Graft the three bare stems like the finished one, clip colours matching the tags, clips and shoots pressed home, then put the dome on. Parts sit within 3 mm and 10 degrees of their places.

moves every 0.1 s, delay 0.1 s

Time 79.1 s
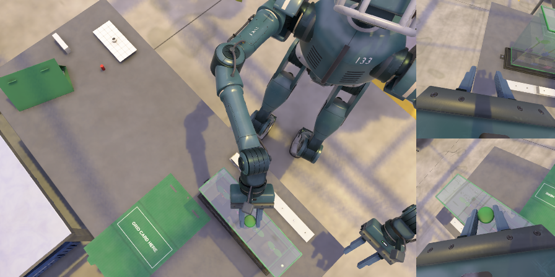C573 R529727259504577436400504499033e512694368 L602746237447571454434500575042e693729300

R500509500
R500506498
R500502493
R499500491
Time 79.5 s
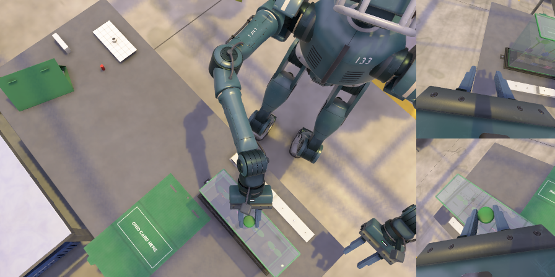C573 R529732259505577436400505499033e511696368 L602746237447571454434500575042e693729300

R499501496498500500500
R500503502496500501500
R503505508495500502500
R506505511495500504500
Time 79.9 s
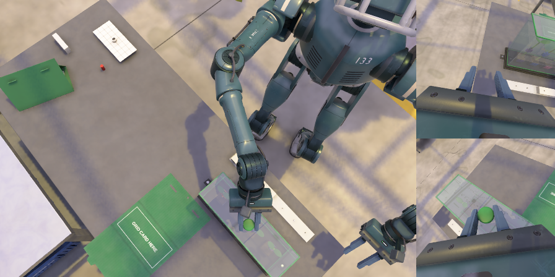C573 R529733257504575434400505499033e511697367 L602746237447571454434500575042e693729300

R506504509
R504503505
R502502503
hold
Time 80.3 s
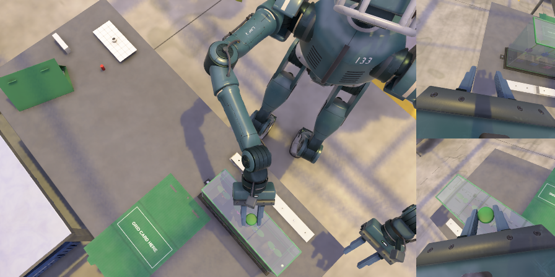C573 R531734261501572430400501499033e507696371 L602746237447571454434500575042e693729300

R500502500500500500500
hold
hold
R500500500
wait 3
R500500500500500500523
hold
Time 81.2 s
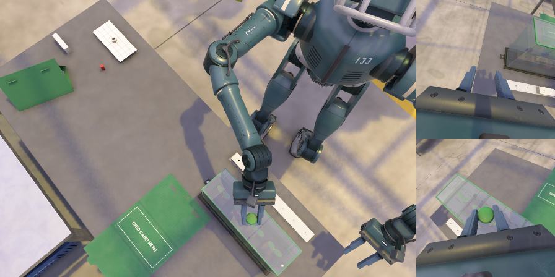C573 R531734261501572430400501499033e507696371 L602746237447571454434500575042e693729300

hold
hold
hold
R500493506
